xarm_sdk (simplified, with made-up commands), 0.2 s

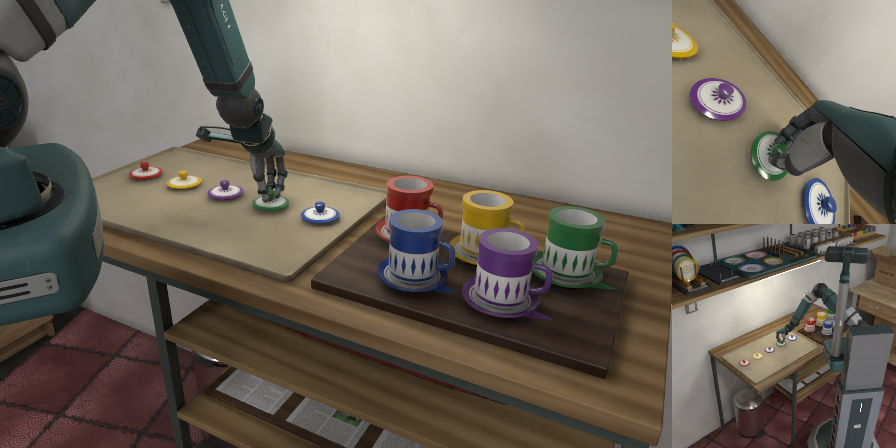R 475 432 35, 0 0 -100, 71 70 0, 12, tips 16 33 124, 21 60 125, 4 60 125. Base. Camera 162 -597 484, 37 82 -44, 91 -41 0
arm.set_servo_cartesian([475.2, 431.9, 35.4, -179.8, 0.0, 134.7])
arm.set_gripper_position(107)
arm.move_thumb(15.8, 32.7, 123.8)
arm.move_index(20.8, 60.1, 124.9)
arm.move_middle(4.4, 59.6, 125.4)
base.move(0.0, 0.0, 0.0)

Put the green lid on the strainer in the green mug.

arm.set_servo_cartesian([475.2, 432.1, 37.4, -179.8, 0.0, 134.7])
arm.set_gripper_position(0)
arm.move_thumb(16.5, 44.7, 120.1)
arm.move_index(20.7, 52.7, 122.4)
arm.move_middle(4.3, 55.1, 123.7)
